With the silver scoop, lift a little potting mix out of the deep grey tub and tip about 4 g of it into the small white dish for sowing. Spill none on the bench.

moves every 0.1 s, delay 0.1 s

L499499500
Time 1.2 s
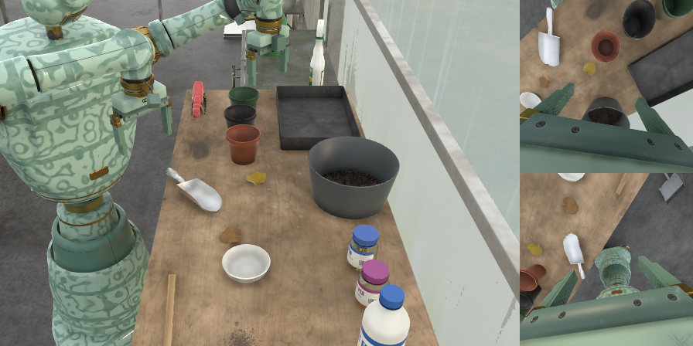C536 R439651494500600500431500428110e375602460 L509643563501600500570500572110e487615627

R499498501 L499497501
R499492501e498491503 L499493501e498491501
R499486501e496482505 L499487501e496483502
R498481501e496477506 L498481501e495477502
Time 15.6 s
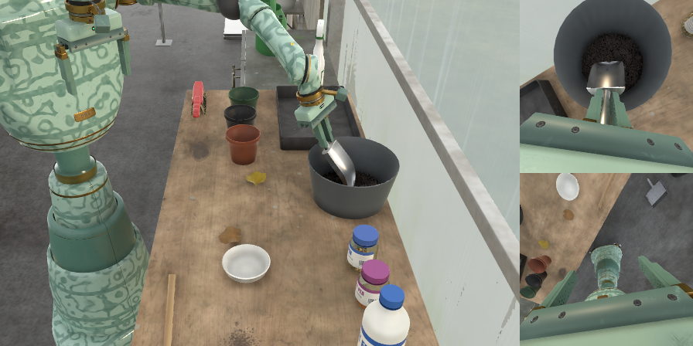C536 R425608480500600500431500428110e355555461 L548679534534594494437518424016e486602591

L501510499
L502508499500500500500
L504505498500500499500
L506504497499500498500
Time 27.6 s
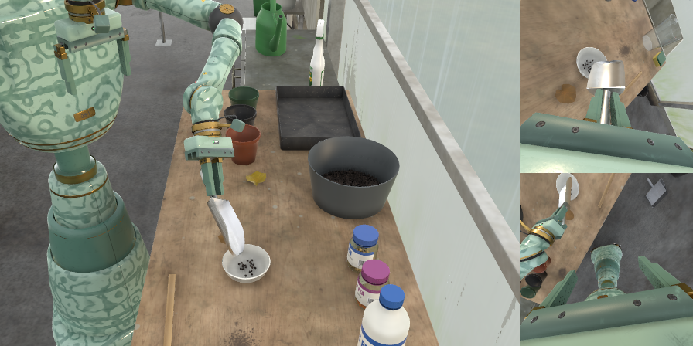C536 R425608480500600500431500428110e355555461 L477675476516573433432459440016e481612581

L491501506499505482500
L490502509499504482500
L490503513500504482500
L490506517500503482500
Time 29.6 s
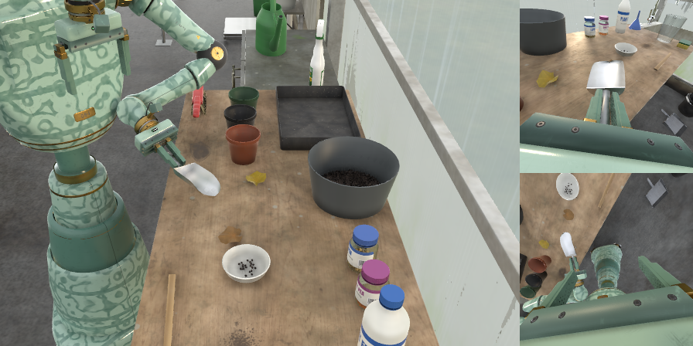C536 R425608480500600500431500428110e355555461 L449693530564542436427507432016e468647609

L497512508497498504500
L498505504499499502500
hold
hold
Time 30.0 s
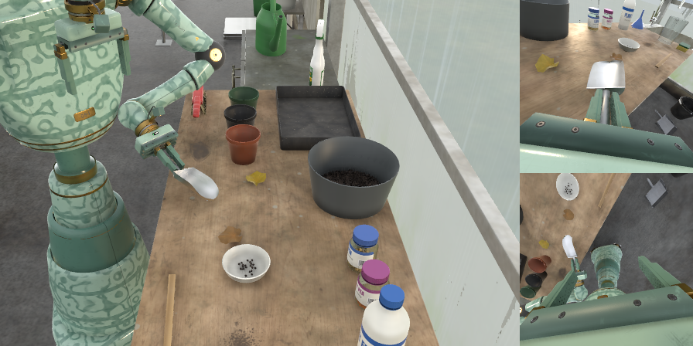C536 R425608480500600500431500428110e355555461 L448698534563543435428500430016e466649612

hold
hold
L501502500
L501505499
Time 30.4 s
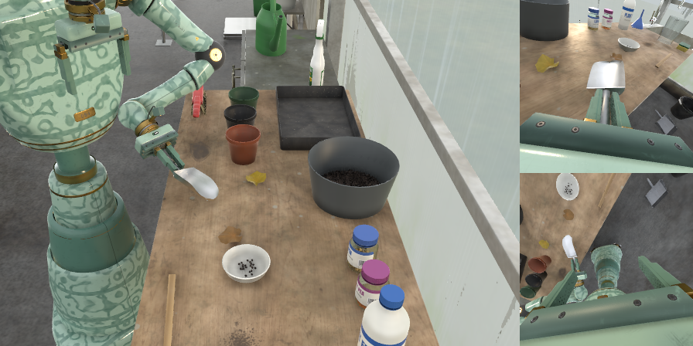C536 R425608480500600500431500428110e355555461 L448698534563543435428500430016e466649612

L502509499499500499500
L502512499
L502513499
L502514499
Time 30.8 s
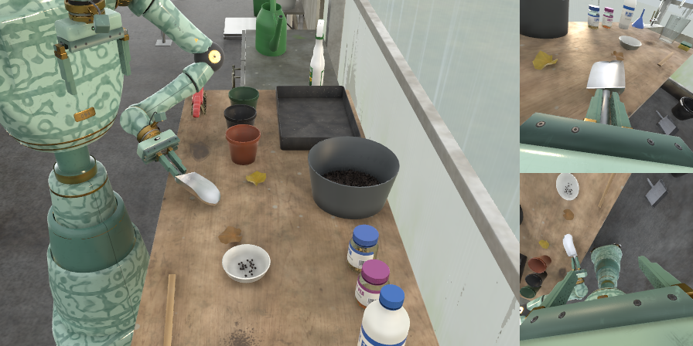C536 R425608480500600500431500428110e355555461 L449703533564541435428500430016e466650612

L502512500499501500500
L501508500
L500505500
L499503500
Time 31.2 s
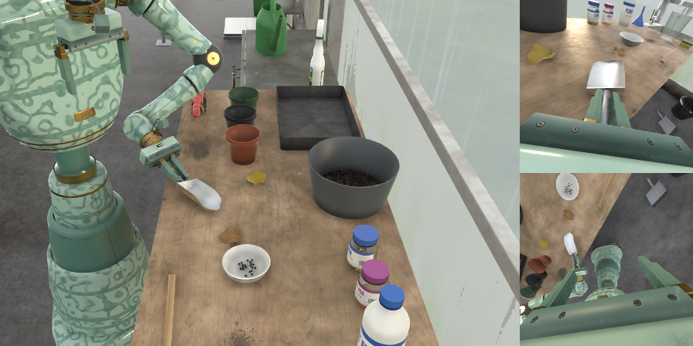C536 R425608480500600500431500428110e355555461 L450707533563541434428500431016e465650611

hold
L499500501500500500534
hold
hold
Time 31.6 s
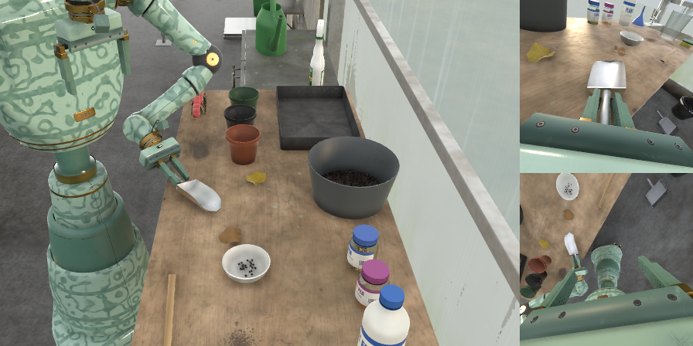C536 R425608480500600500431500428110e355555461 L450708533563541434428500431039e464651610

L500500500
hold
hold
hold
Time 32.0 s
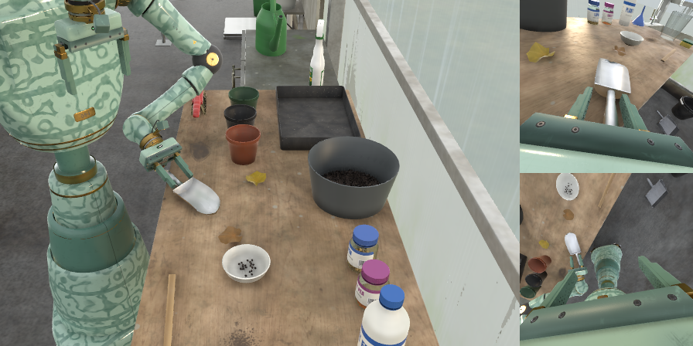C536 R425608480500600500431500428110e355555461 L450708533563541434428500431050e464651610

hold
hold
hold
hold
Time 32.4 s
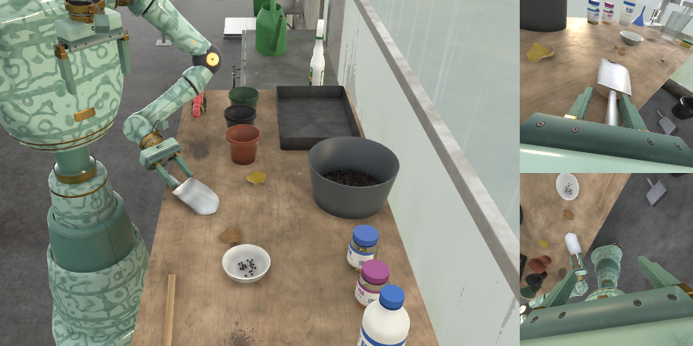C536 R425608480500600500431500428110e355555461 L450708533563541434428500431050e464651610

L500499500
L500495501e502498498
L499491502
L499484503
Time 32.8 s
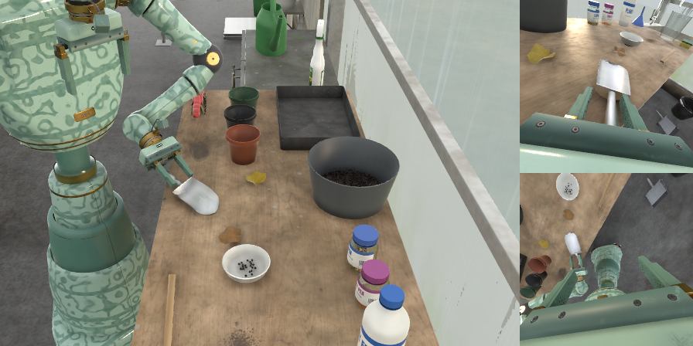C536 R425608480500600500431500428110e355555461 L450707533563541434428499431050e465650610

L500477503
L499468503
L499461502
L500456499e509489504
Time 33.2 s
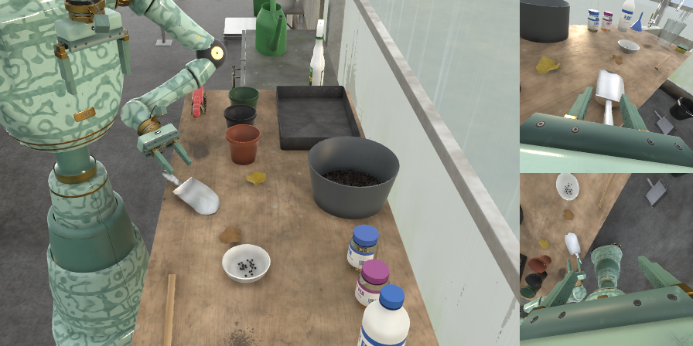C536 R425608480500600500431500428110e355555461 L449695534563541434428500431050e467648613

L500455497e508490501
L500457496e506493501
L501464497e503495500
L501474497
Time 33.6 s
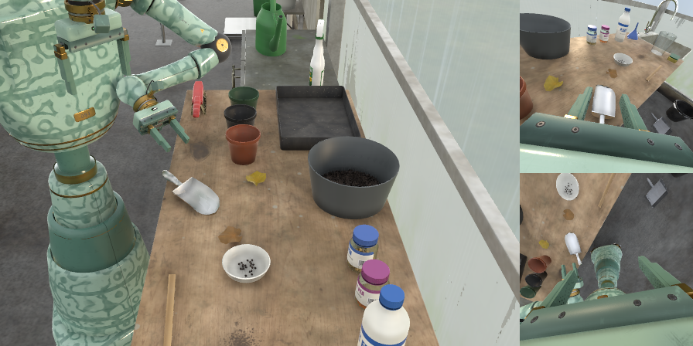C536 R425608480500600500431500428110e355555461 L449677533563541434428500431050e471643615

L500483498
hold
L500498500
hold
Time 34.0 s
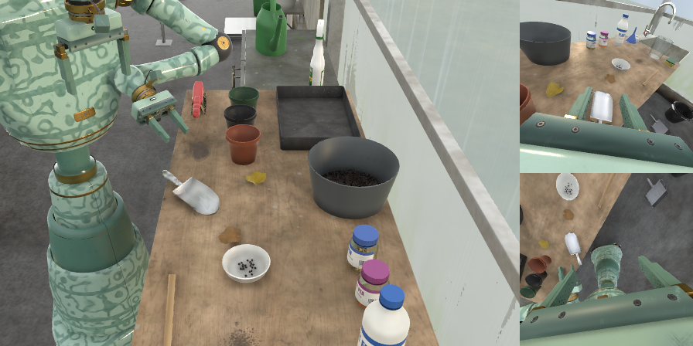C536 R425608480500600500431500428110e355555461 L450671533563541434428500431050e471643615

hold
hold
hold
hold
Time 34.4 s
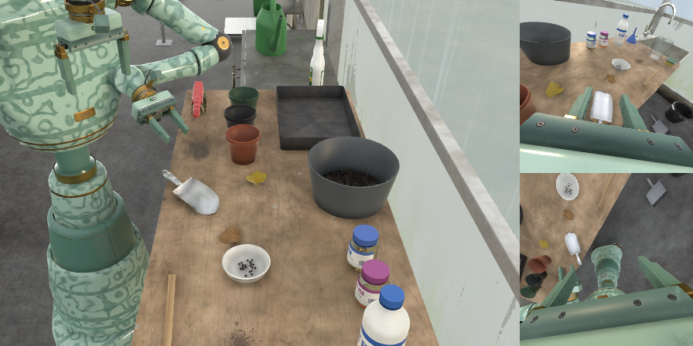C536 R425608480500600500431500428110e355555461 L450671533563541434428500431050e471643615

hold
hold
hold
hold
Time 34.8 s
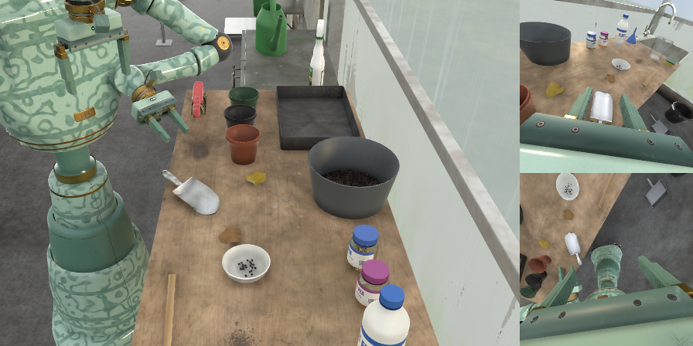C536 R425608480500600500431500428110e355555461 L450671533563541434428500431050e471643615

hold
hold
hold
hold
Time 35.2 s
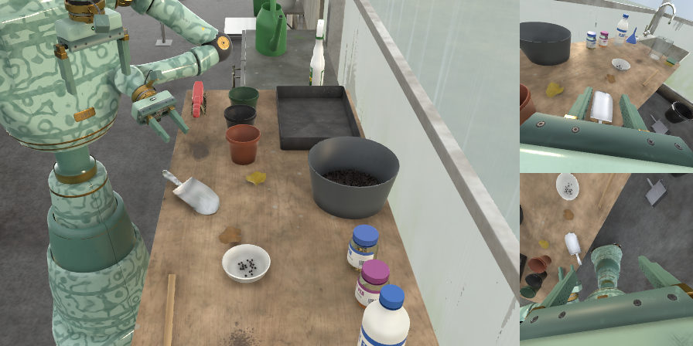C536 R425608480500600500431500428110e355555461 L450671533563541434428500431050e471643615

hold
hold
hold
hold
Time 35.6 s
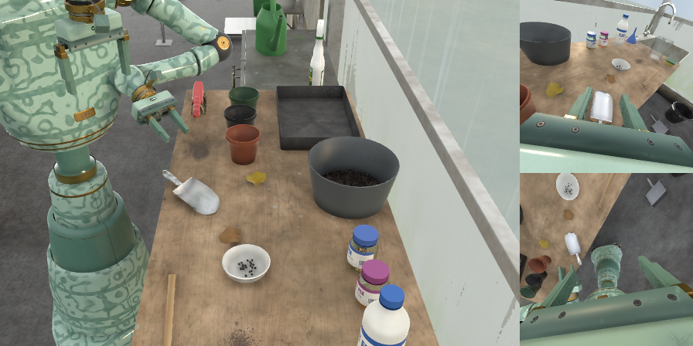C536 R425608480500600500431500428110e355555461 L450671533563541434428500431050e471643615

done
